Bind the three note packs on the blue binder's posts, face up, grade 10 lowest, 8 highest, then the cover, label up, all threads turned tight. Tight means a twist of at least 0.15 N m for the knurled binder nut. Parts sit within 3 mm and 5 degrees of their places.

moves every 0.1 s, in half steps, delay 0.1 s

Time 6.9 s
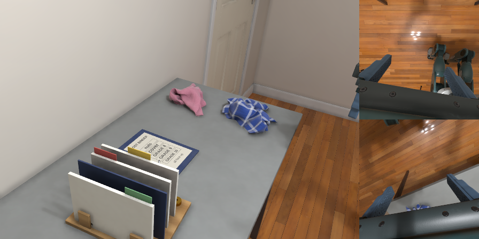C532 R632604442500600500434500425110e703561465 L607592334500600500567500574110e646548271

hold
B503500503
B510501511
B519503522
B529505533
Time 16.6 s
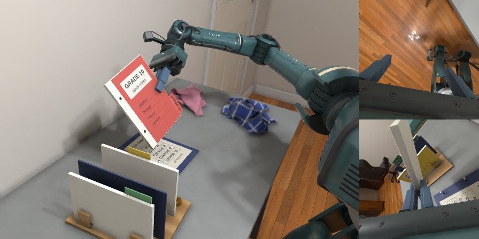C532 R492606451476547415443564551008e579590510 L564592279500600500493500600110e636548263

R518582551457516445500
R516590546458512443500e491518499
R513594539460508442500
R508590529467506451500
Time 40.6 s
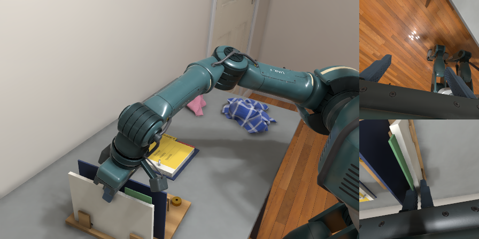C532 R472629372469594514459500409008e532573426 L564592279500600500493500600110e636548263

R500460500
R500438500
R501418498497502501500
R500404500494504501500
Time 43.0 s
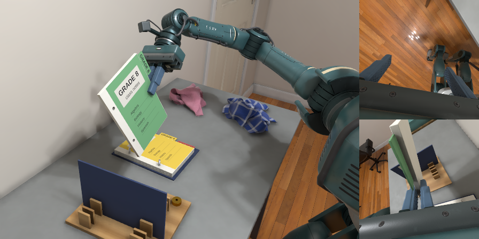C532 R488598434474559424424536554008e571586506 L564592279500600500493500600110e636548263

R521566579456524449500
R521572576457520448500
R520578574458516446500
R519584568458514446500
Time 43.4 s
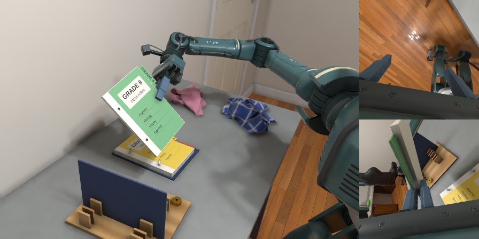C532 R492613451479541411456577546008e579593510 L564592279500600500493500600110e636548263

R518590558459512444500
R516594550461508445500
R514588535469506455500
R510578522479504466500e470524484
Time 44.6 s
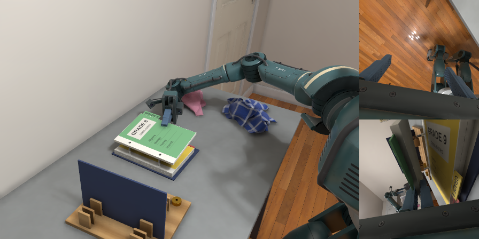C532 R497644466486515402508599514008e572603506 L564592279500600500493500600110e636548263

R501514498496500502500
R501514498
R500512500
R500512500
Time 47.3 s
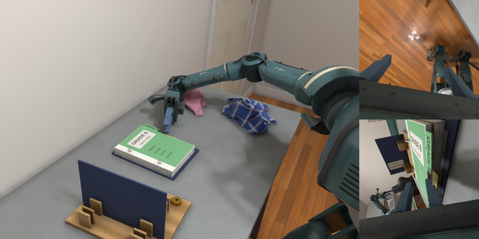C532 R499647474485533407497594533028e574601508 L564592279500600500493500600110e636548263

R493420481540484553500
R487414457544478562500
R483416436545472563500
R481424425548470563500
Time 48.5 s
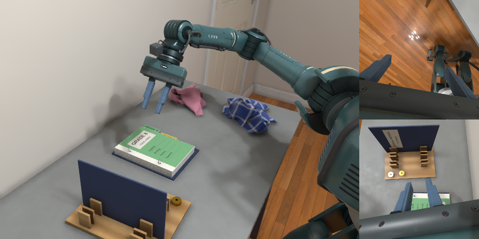C532 R487606425471585456404476517028e558578496 L564592279500600500493500600110e636548263

R480474396555442529500
R479478397555442525500
R480488400555440518500
R482498404555438513500
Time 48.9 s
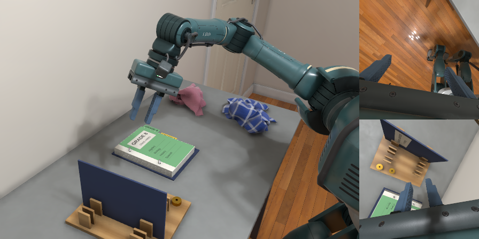C532 R482601403469593480415464462028e543566473 L564592279500600500493500600110e636548263

R483510410556438509500
R485522418555438506500
R489534434549444500500
R493542451542452498500
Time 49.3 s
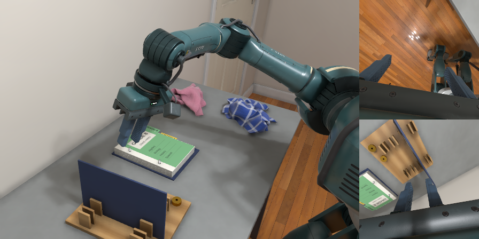C532 R479606385469595505444486419028e536563446 L564592279500600500493500600110e636548263

R495538471530466497500
R498526485517480499500
R499512494507492500500
hold
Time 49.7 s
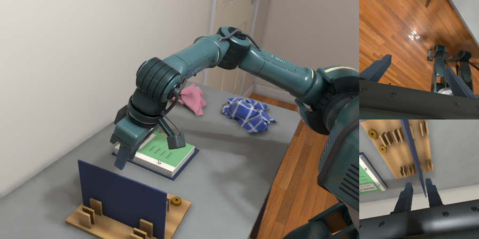C532 R479612381469594514459500409028e534565438 L564592279500600500493500600110e636548263

hold
hold
R499510502
R499520502
R496536502
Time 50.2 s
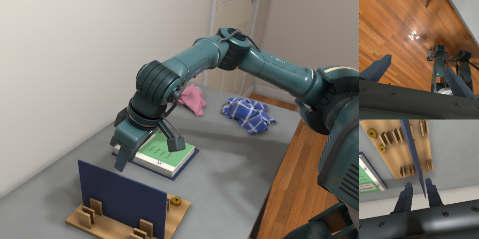C532 R478614381469594514459500409028e534566438 L564592279500600500493500600110e636548263

R493546503
R493548503
R493544503
R493538503e498510503
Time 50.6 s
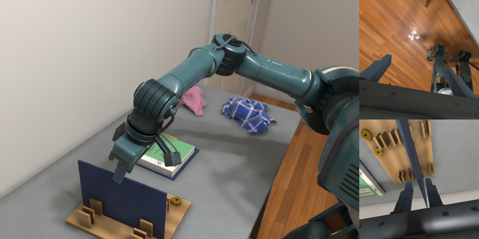C532 R477623382469594514459500409028e532570439 L564592279500600500493500600110e636548263

R496532502
R497520501
R497512501
R499506502
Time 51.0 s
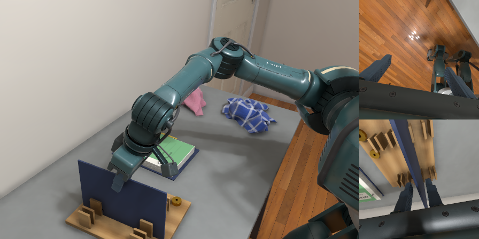C532 R476628382469594514459500409028e532572439 L564592279500600500493500600110e636548263

hold
hold
R500500500500500500472
hold
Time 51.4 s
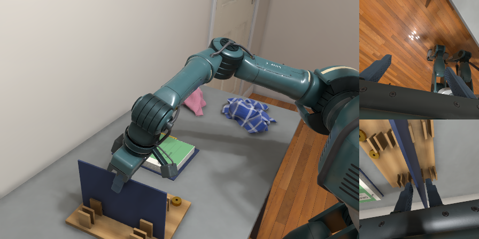C532 R476629382469594514459500409023e532572439 L564592279500600500493500600110e636548263

hold
hold
hold
hold
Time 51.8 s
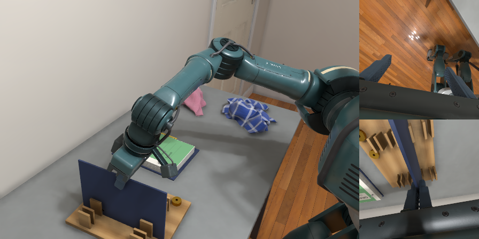C532 R476629382469594514459500409003e532572439 L564592279500600500493500600110e636548263

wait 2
R500494500
R500484500
R500462500
R500442500
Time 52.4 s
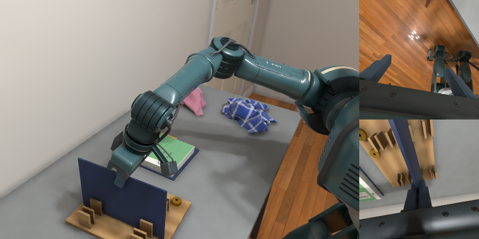C532 R476625382469594514459500409003e532570439 L564592279500600500493500600110e636548263

R500422500497502501500
R502410501494506501500
R503406507485516502500
R505412515475528503500
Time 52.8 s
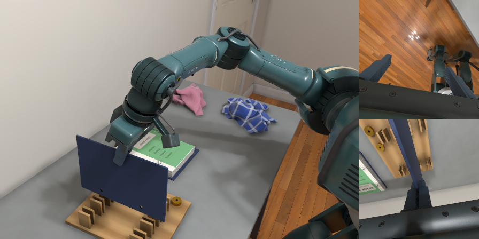C532 R477607383469595510454495412003e535563440 L564592279500600500493500600110e636548263

R506426528463540503500
R508444536454548502500
R510460544452552498500
R513472551451552496500
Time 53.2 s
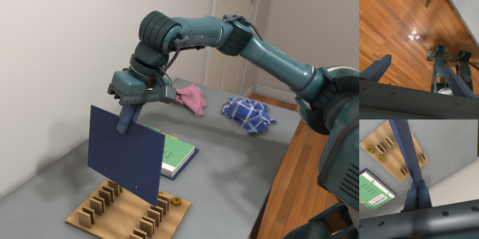C532 R478594390468594491428470438003e538560455 L564592279500600500493500600110e636548263

R515484556451550491500
R514492561452550489500
R515500563453548485500
R517504564453548480500e541532589
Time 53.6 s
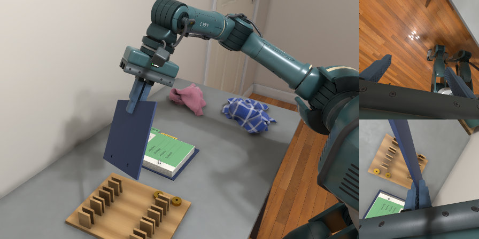C532 R481592403468590469410461482003e544566475 L564592279500600500493500600110e636548263

R515510566451546477500e546536585
R517514567452544475500
R516520569454544472500
R516522569453542469500
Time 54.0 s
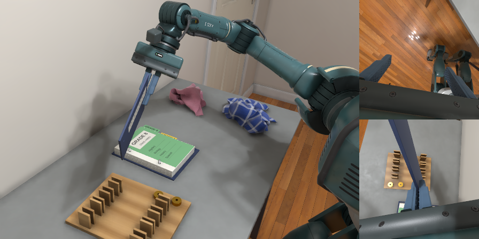C532 R485595417470581449405481526003e555575493 L564592279500600500493500600110e636548263

R518526570454540464500
R518530570455538463500
R516534569454534460500
R516538569455532458500
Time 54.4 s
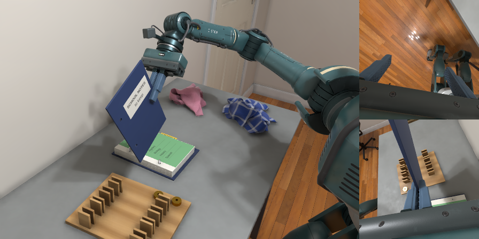C532 R489601432474567431417520552003e568585504 L564592279500600500493500600110e636548263

R516542569457530455500
R516546569458528453500
R515550566458526450500
R517554564459524449500
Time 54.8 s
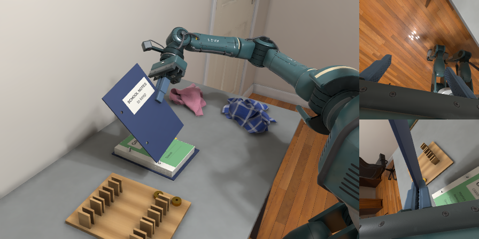C532 R492611447478551417444563554003e578591509 L564592279500600500493500600110e636548263

R515560559460520447500
R515566556461516445500
R512576550462514444500
R510580541464510445500
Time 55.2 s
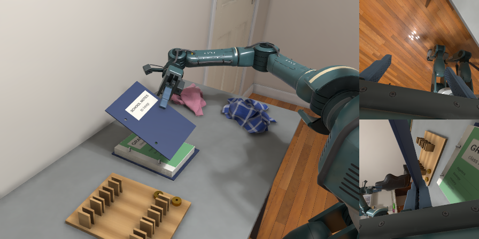C532 R496628461484530406488594532003e579596510 L564592279500600500493500600110e636548263

R508578529471506456500
R505570519479504466500e470524484
R502550508488502481500e475512487
R499528502495502492500e485510493
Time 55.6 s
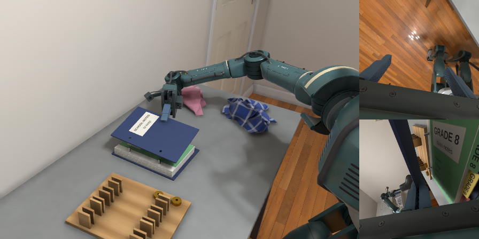C532 R497641464487520403510598519003e573601507 L564592279500600500493500600110e636548263

R500512500
R500504500500500500500
hold
hold
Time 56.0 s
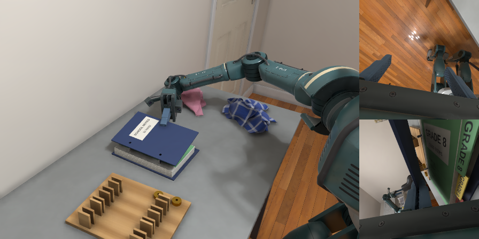C532 R497642464487520403510598519003e572602506 L564592279500600500493500600110e636548263

R500502500
R500506500497500501500
R500510500
R500514500497500501500
R501514498
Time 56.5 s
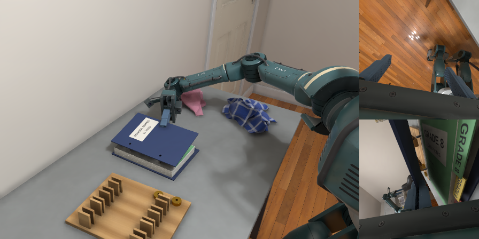C532 R497644464487519403510598518003e571603506 L564592279500600500493500600110e636548263

R501514498497502501500
R500512500
R500512500
R500512500
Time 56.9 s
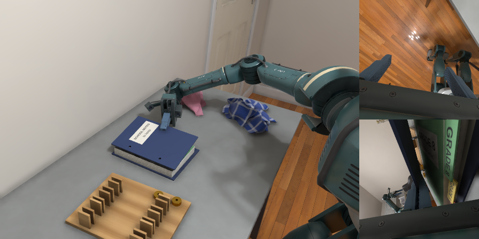C532 R497647464486518403510598516003e571605505 L564592279500600500493500600110e636548263

R500510500
R500506500
R500504500
hold
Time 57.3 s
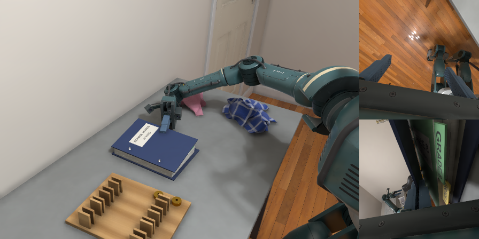C532 R497649464486518403510598516003e570606505 L564592279500600500493500600110e636548263

hold
hold
R500500500500500500517
hold
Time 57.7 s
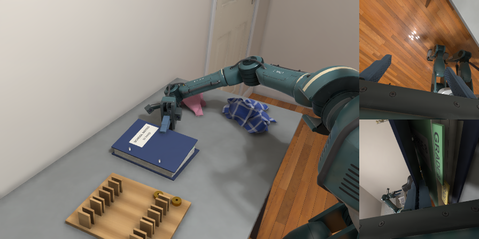C532 R497649464486518403510598516009e570606505 L564592279500600500493500600110e636548263

hold
hold
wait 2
R501500506502498501500
R501500510505498503500
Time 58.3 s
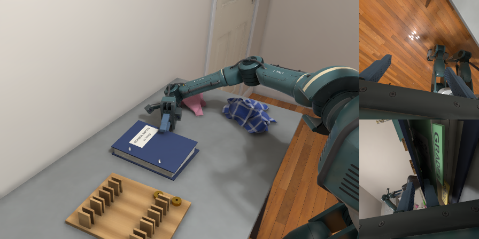C532 R497649464486518403510598517020e570606505 L564592279500600500493500600110e636548263

R503500518510500504500
R504500528511500505500
R506496536515498507500
R506488539516496512500
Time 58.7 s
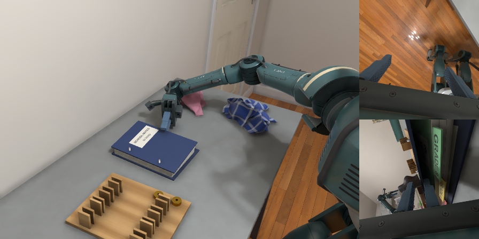C532 R497649469487524404507597523020e571604506 L564592279500600500493500600110e636548263

R509466531522490525500
R509444520528484538524
R508432498533476553500
R508432479535466564500
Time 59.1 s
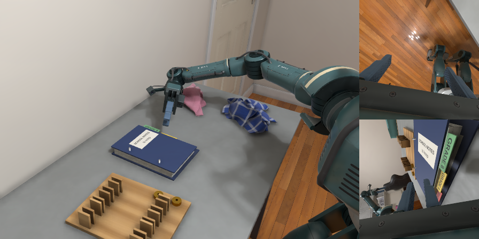C532 R499641475488538409483590540027e577598509 L564592279500600500493500600110e636548263

R508440460537460570500
R510448450538458568500
R511458441535454564500
R508464434535450562500
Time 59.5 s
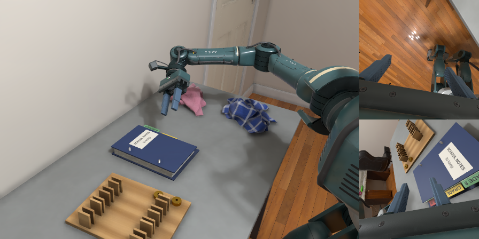C532 R501628466489557419431554547044e582594511 L564592279500600500493500600110e636548263

R508472430536446560500
R510478426535444557500e479482492
R510482424534440552500e471480487
R508488423533436549500
